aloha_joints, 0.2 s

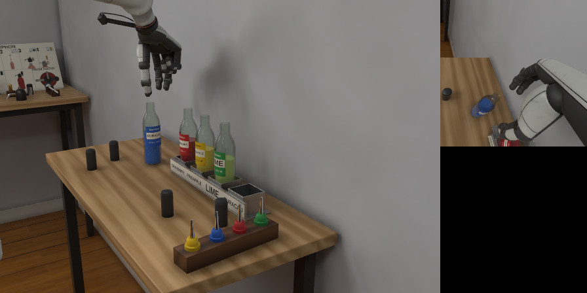R joints -8 17 83 8 58 -58, 699 177 257, 0 -2 -100, 77 64 -1, 85, tips 21 13 176, 34 119 178, 9 120 178, -14 57 94, -30 55 84. Torso joints 519. Base. Camera 91 -1099 507, 53 80 -30, 83 -55 -1
[-0.142, 0.301, 1.449, 0.139, 1.009, -1.010, 0.62, 0.021, 0.013, 0.176, 0.034, 0.119, 0.178, 0.009, 0.120, 0.178, -0.014, 0.057, 0.094, -0.030, 0.055, 0.084, 0.519, 0.000, 0.000, 0.000]

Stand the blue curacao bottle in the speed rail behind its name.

[-0.170, 0.335, 1.416, 0.180, 1.051, -1.102, 0.62, 0.021, 0.013, 0.176, 0.034, 0.119, 0.178, 0.009, 0.120, 0.178, -0.014, 0.057, 0.094, -0.030, 0.055, 0.084, 0.518, 0.000, 0.000, 0.000]
